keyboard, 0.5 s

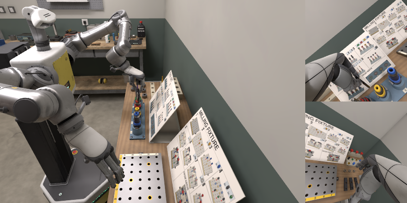R -143 441 322, 0 100 0, 86 0 -51, 104, tips 9 -10 133, 25 112 135, 7 113 135, -11 113 131. L -79 501 883, 7 100 0, -99 7 9, 0, tips 17 -40 134, 18 -59 135, 7 -49 68, -11 -47 60. Base. Camera 735, 0 55 84, 100 0 0

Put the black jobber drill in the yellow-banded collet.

L> a6 f8 s18
